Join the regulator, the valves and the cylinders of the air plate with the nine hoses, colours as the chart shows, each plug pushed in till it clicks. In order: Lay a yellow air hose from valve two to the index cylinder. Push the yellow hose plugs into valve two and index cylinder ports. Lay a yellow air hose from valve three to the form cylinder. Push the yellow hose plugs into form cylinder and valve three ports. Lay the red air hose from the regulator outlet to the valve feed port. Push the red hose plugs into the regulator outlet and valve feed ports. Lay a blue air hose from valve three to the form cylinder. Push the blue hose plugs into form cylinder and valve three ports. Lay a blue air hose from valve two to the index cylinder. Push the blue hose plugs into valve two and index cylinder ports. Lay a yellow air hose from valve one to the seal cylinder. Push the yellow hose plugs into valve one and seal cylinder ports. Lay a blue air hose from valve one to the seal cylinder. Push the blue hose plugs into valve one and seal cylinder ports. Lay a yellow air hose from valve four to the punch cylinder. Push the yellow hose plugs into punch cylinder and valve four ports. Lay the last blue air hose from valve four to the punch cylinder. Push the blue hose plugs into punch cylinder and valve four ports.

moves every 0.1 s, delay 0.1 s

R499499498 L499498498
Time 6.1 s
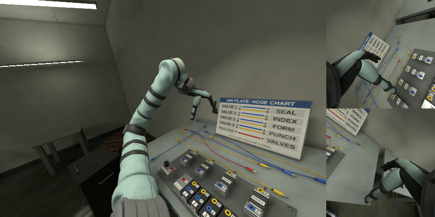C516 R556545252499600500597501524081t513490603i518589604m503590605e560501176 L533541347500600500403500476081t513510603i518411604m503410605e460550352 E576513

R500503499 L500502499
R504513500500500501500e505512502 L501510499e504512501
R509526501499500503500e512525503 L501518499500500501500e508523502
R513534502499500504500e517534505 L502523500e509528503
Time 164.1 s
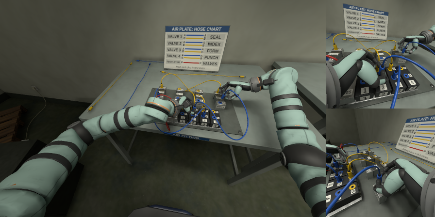C546 R568586346436570470452494588003t514527590i515548592m505538553e595582272 L532586328579561497494502400003t516473590i515452592m505462552e426582297 E509533

R497498499
hold
hold
hold
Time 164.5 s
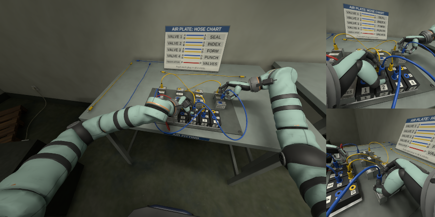C546 R567586346436570470452494588003t514527590i515548592m505538553e595582272 L532586328579561497494502400003t516473590i515452592m505462552e425582297 E509533

hold
R500500498498500498500 L499501499501500496500
R500503497496500496500 L500504499503500492500
R499503498497500496500 L500504499
R499503498 L499503499
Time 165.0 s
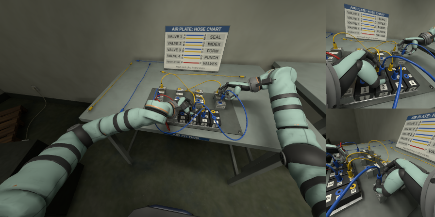C546 R567587346438571468452498588003t514527590i515548592m505538553e595581272 L532587328583556498495504400003t516473590i515452592m505462552e424586295 E509533

R499503498 L499504499500500499500
R499504499 L500505499
R499504499 L500504499
R499503498 L499503499
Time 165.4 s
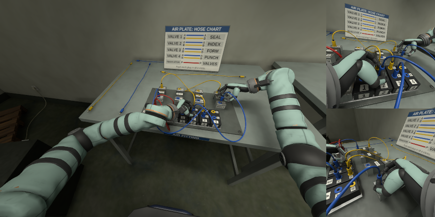C546 R567589346439572467452500588003t514527590i515548592m505538553e595582272 L532589328584555498495504400003t516473590i515452592m505462552e424588294 E509533

R499502498 L499502499
Rt502507497 Lt500492497i502508496
Rt502508496i502492495 Lt500491496i502509495
Rt502510496i502491495 Lt500489496i502510494
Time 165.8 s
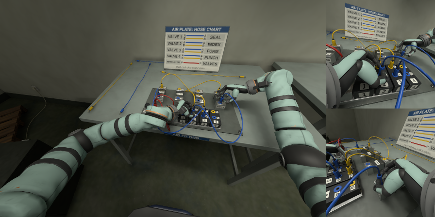C546 R567591346439572467452499588003t515527590i515548592m505538553e595582272 L532590328584555498495505400003t516473590i515452592m505462552e424589294 E509533

Rt501511495i502489494 Lt500488495i502511493
R500499499t501512494i502488493 Lt500487494i502512492
Rt501514494i502487492 Lt500486493i503513491
Ri501487492
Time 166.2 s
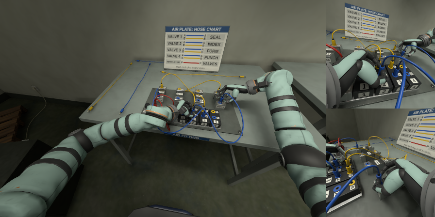C546 R567591346439572467452499588003t516527590i517548592m505538553e595582272 L532590328584555498495505400003t516472590i515452592m505462552e424589294 E509533

Rt501514493
hold
hold
hold
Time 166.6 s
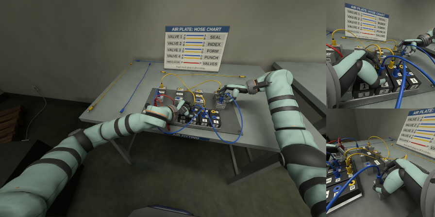C546 R567591346439572467452499588003t516527590i516548592m505538553e595582272 L532590328584555498495505400003t516472590i515452592m505462552e424589294 E509533

hold
R499502499 L500502499
R499504499 L500505500
R499505500 L500507500
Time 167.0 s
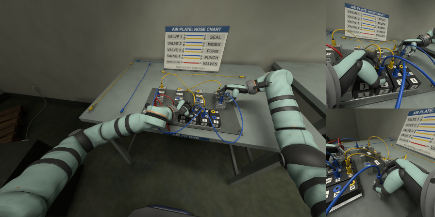C546 R567591346439572467452499588003t516527590i516548592m505538553e595582272 L532590328584555498495505400003t516472590i516452591m505462552e424589294 E509533

R500506500 L500506500
R500504500
R499504500
hold
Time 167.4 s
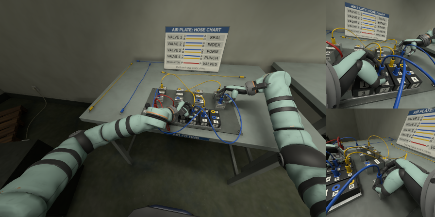C546 R567592347439572467452499588003t517527590i516548592m505538553e594583273 L533592329584554498495505400002t516472590i516452591m505462552e424590294 E509533

hold
hold
hold
Rt500512494 Lt499488494i502513492
R499501499t500506498i501494497 L500502500t499494498i501506497
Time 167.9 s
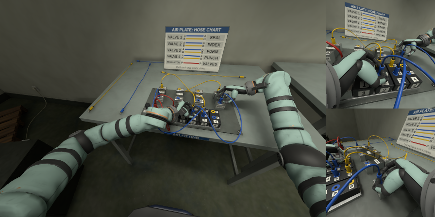C546 R567592347439572467452499588003t517527590i516548592m505538553e594582273 L533592329584554498495505400002t516472590i516452591m505462552e424590294 E509533

R499499499t499500500i500500501 L500500500t499500500i499500500
Rt500499500i500501500 L500499500t500501500i500499500
R499499499t500498500i500502500 L500499500t500502500i500498500
R499495499t500498500i500503500 L500496500500500501500t500502500i500497500
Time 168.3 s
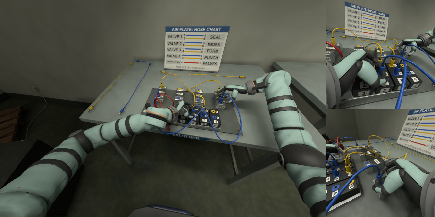C546 R567592346439572467452500588005t517526590i517549592m505538553e594582272 L532592328584555498495504400004t516474590i516452591m505462552e424590293 E509533

R499491499t500498500 L500491499500500502500
R499489498 L500489499500500502500i499496501
R500489498 L500489499500500503500
R500491498t499500500i499502500m500499502 L500490499
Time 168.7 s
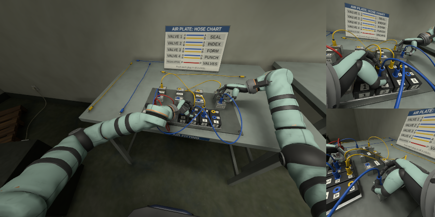C546 R567590346439572467452500588008t517524590i517551592m505538553e595581272 L532589328582557498495504400008t517476590i516449591m505462552e425588294 E509533

R499492499t499502500m500499505 L500492499500500501500m500500501
Rt498502500 L499495499t499499500i500499500m500501505
Ri499501499m500500505 Lm500502506
Rm500500505 Lt499499500m500500505
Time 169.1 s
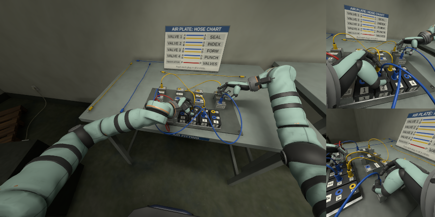C546 R567587346439572467452500588007t516525590i516553592m505537557e595580273 L532587328581558498495504400008t516476590i515448592m505462554e425585296 E509533

Lt499499500m500500505
Lm500500504
Rm500500501 Lm500501503
hold
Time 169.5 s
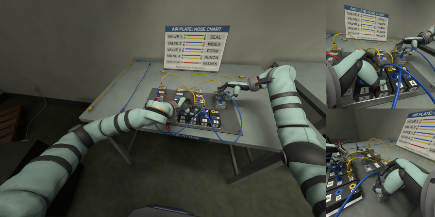C546 R567587346439572467452500588007t515525590i515554591m505537562e595580273 L532587328581558498495504400007t515474590i515447592m505463561e425586296 E509533

Lm500500501
Rt500502500i500498500 Lt500498500i500503500
R500498498t500504500i500496500 L499498498t499496500i500505500
R500498497i500496500 L498498498t500496500
Ri501495500 Lt500497500i501505500
Rt500502500i501495500 Lt500498500i501505500
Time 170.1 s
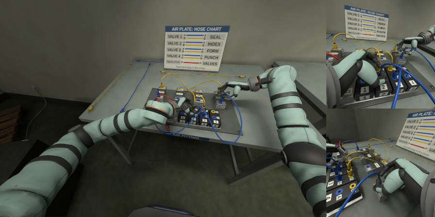C546 R567587346439572467452500588002t515528590i515551591m505537562e595580272 L532587328581558498495504400002t514471590i515451592m505463562e425586295 E509533

Rt500502500i501495500 Lt500498500i501505500
Rt500503500i500495500 Lt500502500i500505499
Rt500503500i499500500 Lt500500499i500501499
Rt500502498i500497498 Lt500496498i500504498m500500499
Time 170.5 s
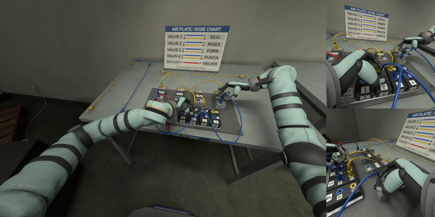C546 R567587346439572467452500588000t515530591i516546592m505537562e595580272 L532587328581558498495504400000t515471591i516455592m505463562e425586296 E509533

R500500499t500506497i501494497m500500498 L500500499t501492497i502506496m500500497
R500502499t501508495i502491495m500500497 L500502499t501491496i502508495
R500504499t501508496 L500504499m500500497
R500506499m500500497 L500506500m500500497
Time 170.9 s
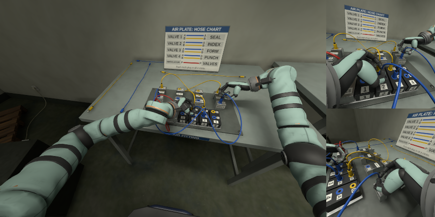C546 R568587346439572467452499588000t515530591i516546592m505537560e595580273 L532587328581558498495504400000t515470590i517456592m505463560e425586296 E509533

R499508500 L500508502500500501500
R499509501m500500497 L500510503m500500497
R499510502 L500511503i501507497e499502499
R499512502 L500513503
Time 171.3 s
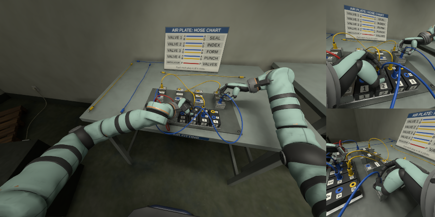C546 R568589347439572467452499588000t517530590i518545591m505537557e595581274 L533588329581558498494505400000t516469589i516456591m505463557e426587297 E509533

R500514502m500500498 L501514503t500493498m500500498
R500512502 L500513503
R500512502
R500512502m500501498 Lm500499499
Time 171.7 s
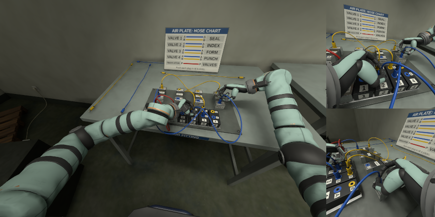C546 R568590348438572468452498588000t518530589i518545590m505537555e594581276 L533590330581558498494505400000t516469589i516456590m505463554e426587297 E509533

hold
hold
hold
R500504502t498507498i499494498 L499505503t499494499i501506498
R500498502t497502500i498499500m500499504 L499498503t499499501i499500500m500501504
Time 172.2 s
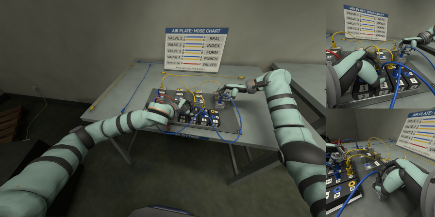C546 R568590349439572468452498588000t518530589i518545590m505538553e594581276 L533590331581558498494505400000t516469588i516456590m505462553e426587298 E509533

R500497501t497497501i498505501m500498507 L500497503t499504502i499493501m500500506
R502496501t497496500i498509501m500500505 L498497502t498505501i498490501m500501508
R508490501t496496500i498509501m500500505 L489492498t498504501
R514481501m500500504 L481485495
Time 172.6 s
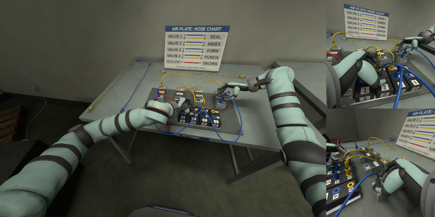C546 R568588347439572467452500588005t516526590i516551591m505537559e595580273 L532588329581559498495504400006t515474591i515449592m505463560e425585296 E509533

R514467497501501499500t499499500 L477473495
R511458495501502497500t500498500i500503500 L476463499501501501500t500502500i500498500e479470506
R508463500502504491500 L472463508501502506500t500503500i500497500
R506474507503507486500 L468469518502502512500
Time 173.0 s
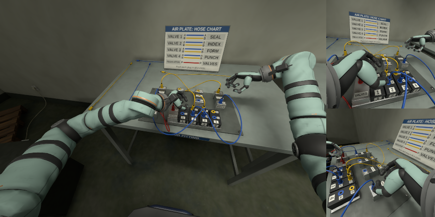C546 R574574347441575469454500589009t514524590i515555592m505536562e598572274 L522576329580560498494505400009t514476591i515445592m505464562e417578297 E509533

R504483512503508484500t500499500 L467480525503503515500
R503489513503508483500t500499500 L467488529503504517500
R503491513504508483500 L468491529503504518500
R504491513504509483500 L469491528504504518500
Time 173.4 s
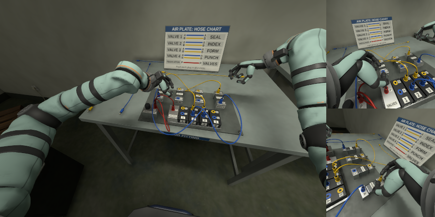C546 R577568353458588479466506594011t514523590i515557592m505536562e599564276 L507569340563577497488507401012t514478591i515443592m505464562e408561298 E509533

R503491513504509483500e490489508 L469492528504504518500
R503492512504508483500e488490509 L469492528504503518500
R503492513503508483500 L469492528504503518500
R502492513503508483500 L470493528503504518500
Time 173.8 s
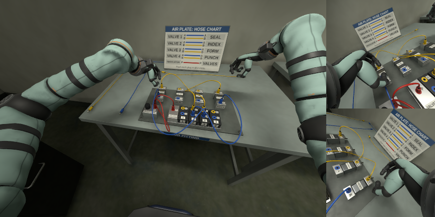C546 R580565360480597488480508598011t514522590i515557592m505536562e596559279 L493566353540591499480508402012t514478591i515443592m505464562e406551298 E509533

R502492513504508483500 L470493528504504518500
R503492513504508484500 L470492528504503518500
R503492513504509484500 L470493527504503519500
R503493512504508483500 L471493527504503519500
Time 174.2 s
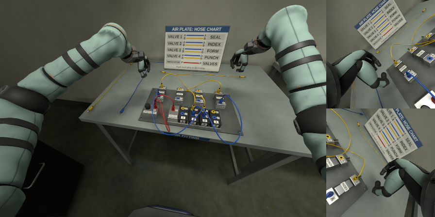C546 R582562366503600494494507600011t514522590i515557592m505536562e591553282 L478563366514599502472506404012t514478591i515443592m505464562e409545299 E509533

R503493512503508484500 L471493527504503518500
R503493511503507485500 L470493527504504518500
R501495508503506488500 L471493526505504517500
R501496505503504491500 L474494524504503516500
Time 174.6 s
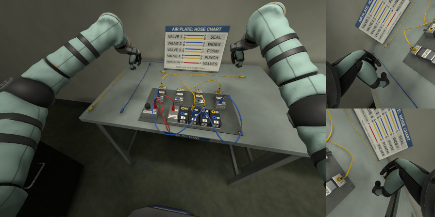C546 R584560372526597496507502600011t514522590i515557592m505536562e585548285 L464561379488599507465502406012t514478591i515443592m505464562e414541301 E509533

R501497502 L480495519503502513500
L486497513503501510500
R500499498500500500500 L493498506
L498498500
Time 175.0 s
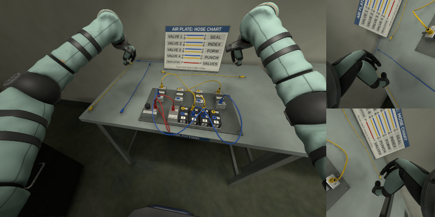C546 R584559374531595497509500600011t514522590i515557592m505536562e583547285 L456559387471595511462500407012t514478591i515443592m505464562e419539302 E509533

R500499497
hold
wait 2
L501499498
R500500497 L502499498
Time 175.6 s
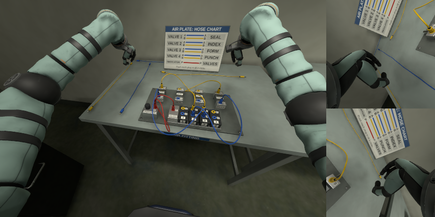C546 R584559374531595497509500600011t514522590i515557592m505536562e583547286 L456559387471595512462500407012t514478591i515443592m505464562e419539302 E509533

hold
hold
hold
B502499500
B510496498
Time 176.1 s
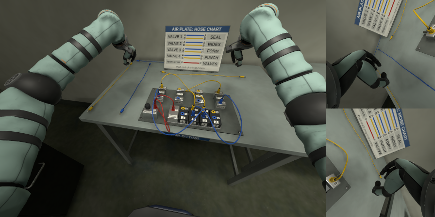C546 R585559374531595497509500600011t514522590i515557592m505536562e583547285 L456559387471595512462500407012t514478591i515443592m505464562e419539302 E509533

B520492496
B530488495
B539484494
R503501501 B546480492
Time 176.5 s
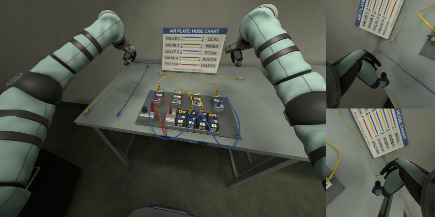C546 R585559375532595498509499600011t514522590i515557592m505536562e584547287 L456559388472595512462501407012t514478591i515443592m505464562e421540304 E509533

B551479491
B553478491
B554478491
B552478492
